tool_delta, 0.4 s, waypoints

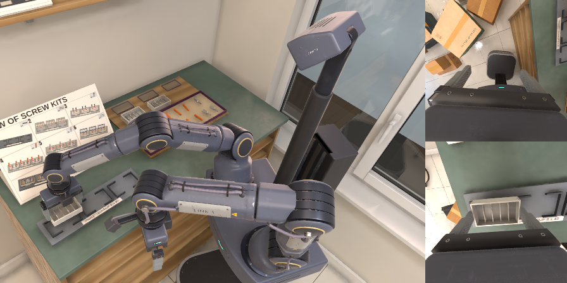R -366 1064 666, -7 100 2, 73 4 69, 100. L -46 816 427, 0 100 0, -35 0 94, 110. Base. Camera 1135, 9 71 70, 99 -13 0

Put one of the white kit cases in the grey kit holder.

R500500503500500500491 L500500500 B500500500
